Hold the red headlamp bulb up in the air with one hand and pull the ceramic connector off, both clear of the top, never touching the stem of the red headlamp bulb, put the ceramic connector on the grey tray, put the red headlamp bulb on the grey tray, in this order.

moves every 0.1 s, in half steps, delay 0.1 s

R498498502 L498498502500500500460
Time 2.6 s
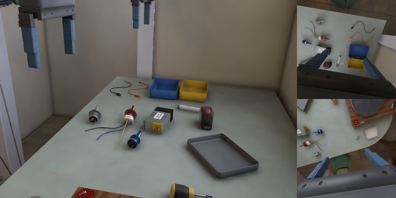C521 R454535395500600500470500405110e349498327 L496534519500600500530500595110e455490639

L497508490502510500460
L492526471502524502460
L489544451504538503460
R498498498 L488556439506548503478
L489560437506550503500e540522424
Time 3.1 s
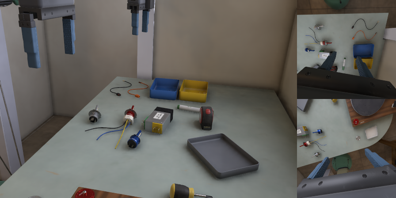C521 R454535396500600500470500405110e349498328 L495541513499600503548498588058e458492633

R502500502 L506498501500500500500
R498496502 L502500500
hold
hold
R502500502
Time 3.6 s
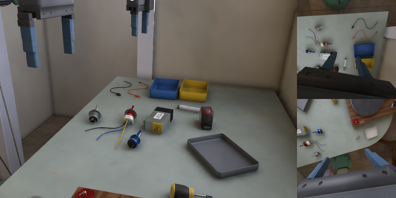C521 R454535396500600500470500405110e349498328 L495541513499600503548498588058e459492632

L496498501
L488498502
L484498500
L482498500
hold
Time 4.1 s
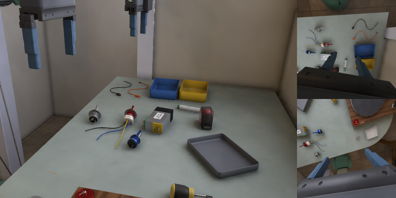C521 R454535395500600500470500405110e349499328 L493541512499600503548498588058e459492632

R494494501 L501494504e503492492
L503494504e501472490
R496496503 Le498454488
Le496446486
Le496446484
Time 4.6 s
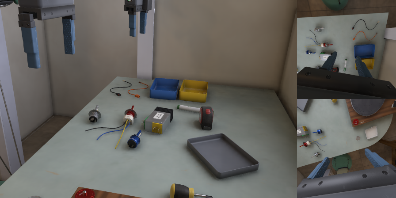C521 R454535395500600500470500405110e349498327 L493541512499600503548498588058e458486632

R498498502 Le496448482
L498496502e494444483
Le493446481
Le493444477
Le493446475
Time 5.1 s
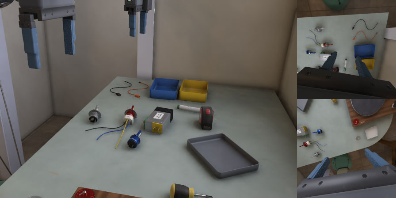C521 R454535396500600500470500405110e349498328 L493541512499600503548498588058e454470631

Le492444473
Le492446471
Le491446467
Le489444463
Le489444461
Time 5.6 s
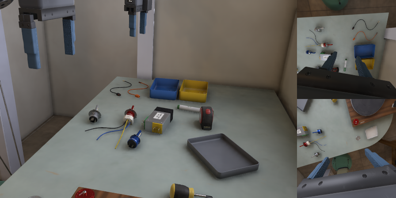C521 R454535396500600500470500405110e349499328 L493541512499600503548498588058e450454626

Le490448459
Le490448457
Le490454459
hold
hold
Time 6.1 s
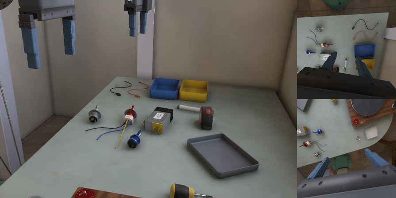C521 R454535395500600500470500405110e349498328 L493541512499600503548498588058e444438618

hold
L496516484502516502500e536540481
L493536463504532503500e559576474
L493552448504544503500e574606466
L494556440506550503500e570600452
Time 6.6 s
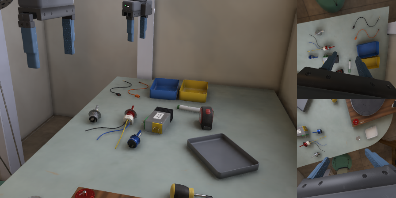C521 R454535396500600500470500405110e349498328 L492546507498600505561497579058e449444616

R498496502 L492558441506552503500e557568430
L489560437506554503500e549548415
L490556439506552503500e543542412
L490560439507552505500e538544410
L492570441505552505500e536550408
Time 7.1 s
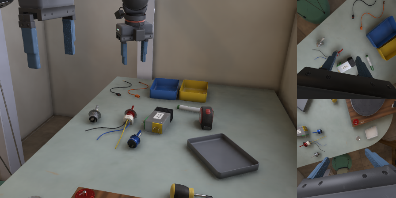C521 R454535395500600500470500405110e349498327 L490563490498599513591496540058e462460600

R501496504 L494578440504552503500e534556409
L494584444506552503500e532562409
L495586450506550503500e527562416
L496580458504542503500e522562424
L496566470502532502500e516554439
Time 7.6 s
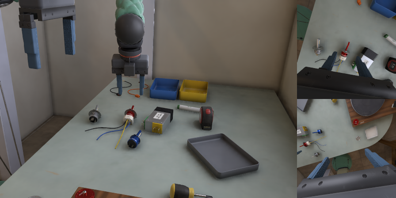C521 R454535395500600500470500405110e349498328 L489585474502598520600500494058e470473578

L496540484500520500500
hold
hold
hold
hold
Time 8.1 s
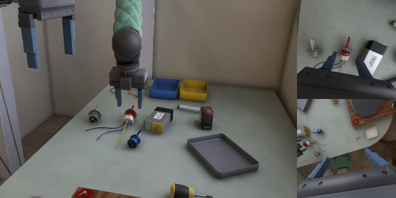C521 R454535395500600500470500405110e349498328 L489592471504598520598500482058e471478571

L498496502
hold
L499494504
hold
hold
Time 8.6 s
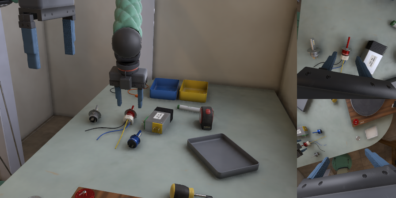C521 R454535395500600500470500405110e349498328 L489592471504598520598500482058e471478572

L498498502
L497512504
L497536506
L497552510502500500500
L499546510e508536481
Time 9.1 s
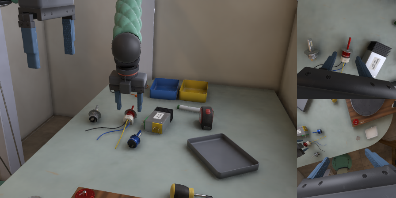C521 R454535395500600500470500405110e349498328 L488597472503598520598500482058e472480571

L499538510e506530485
L499526510e505526489
L497516506e504524487
hold
hold
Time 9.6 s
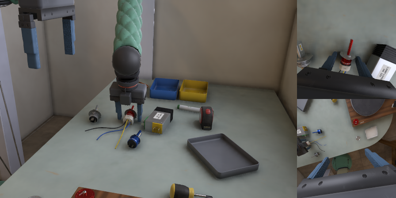C521 R454535395500600500470500405110e349498328 L488606473504598521598500482058e473485570

L500498502498500500460
L500498502498500500460
L499498504500500500460
L498496502500500500460
L498496502500500500471
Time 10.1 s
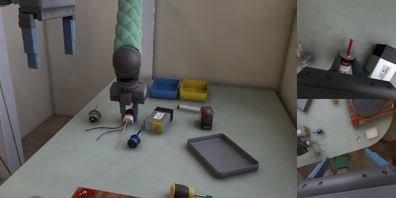C521 R454535395500600500470500405110e349498328 L488606474503598520598500482029e473486570

hold
hold
hold
R499496504500500500460 L497466492498504500500
R498496502500500500460 L496434482496508501500e496478497
R496496503500500500460 L497408476492512501500e494468497
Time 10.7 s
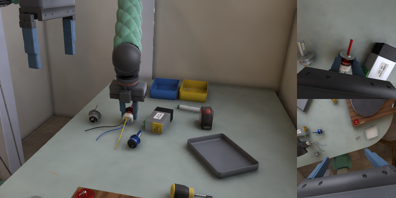C521 R454535396500600500470500405097e349498328 L488602472504598519598500480028e473485571

R496496503500500500468 L500402472490516503500e493468505
L516418468489524506500
R503498506500498498500 L531446463485530510500
R525504519499492494500 L546468464484532514500
R549510534500486488500 L548482467484530514500
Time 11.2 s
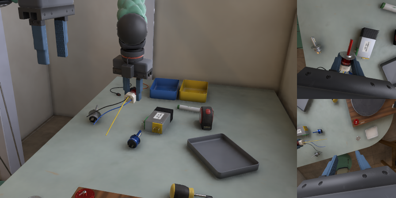C521 R455535396501600500471501404055e349498328 L493582463500600508591503460028e471478574

R569514547500482484500 L548488467484530514500e510548485
R578516554499478480500 L548488467484532514500e511552474
R580516558499476478500 L546484468483532512500e510552470
R582516558501474478500 L546484466483532512500e509558464
R582514558501474478500 L546484468484530514500e508558457
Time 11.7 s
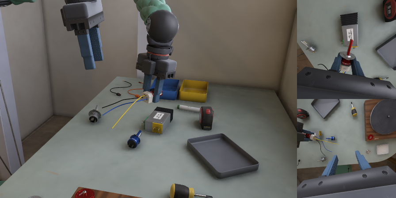C521 R475540408516599502490503401055e362501333 L506579453487599496575507434028e473488572

R585516559501474476500 L548486467482532515500e507558449
R583516559501476476500 L546486470484532514500
R583514559501476478500 L544484470483530512500
R582514558501476478500 L546484470483530512500
R580518558501476478500 L546484470484530514500
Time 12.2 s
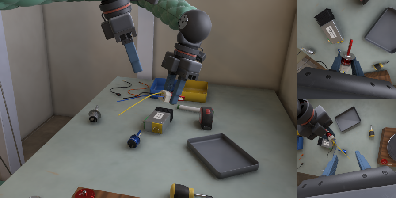C521 R498546423534594509514504401055e377506341 L519576444471595488552505414028e475500563

R578530554501476478500e554532539 L539486473485528512500e492546408
R571542547499478480500 L531488478489522510500e488534409
R555548533500486486500 L517490490495512505500
R537546521501492490500
R518530514
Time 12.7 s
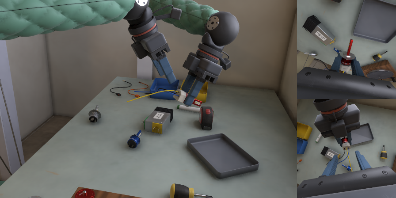C521 R516557434546588516532500405055e389512350 L528574438460590486534500406028e473507548

R505506505499498496500
hold
L498498502
hold
hold
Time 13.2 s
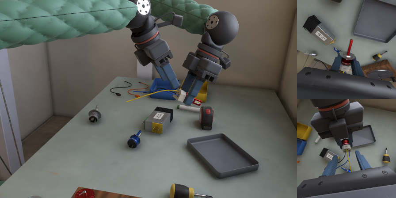C521 R518559435548586517534500406055e390515351 L528574438460591486534500406028e473507548

R499496504
hold
R497494504
hold
hold
